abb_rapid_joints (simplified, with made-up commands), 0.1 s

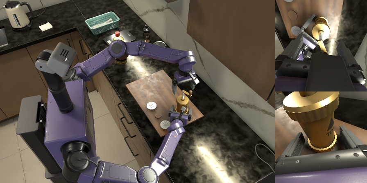R joints 66 19 94 73 103 14 -43, 630 115 34, 43 84 -34, 89 -46 0, 94. L joints 120 10 52 52 100 104 -85, 630 119 206, 0 0 -100, 99 11 0, 94. Torso joints 732. Base. Camera 288 -726 1193, 7 67 -74, 98 -18 -7
T_ROB_R: MoveAbsJ [66.0,18.8,94.2,72.7,103.4,14.4,-43.2], v10, fine, tool0;
T_ROB_R: g_MoveTo 94.0;
T_ROB_L: MoveAbsJ [120.1,9.7,51.9,52.2,100.2,103.8,-85.4], v10, fine, tool0;
T_ROB_L: g_MoveTo 93.9;
Set_torso [732.3];
Set_base [0.0,0.0,0.0];

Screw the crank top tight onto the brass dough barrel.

T_ROB_R: MoveAbsJ [67.1,19.6,93.1,73.9,102.8,13.8,-41.1], v50, fine, tool0;
T_ROB_L: MoveAbsJ [129.2,17.9,54.5,67.1,99.1,98.2,-76.9], v600, fine, tool0;
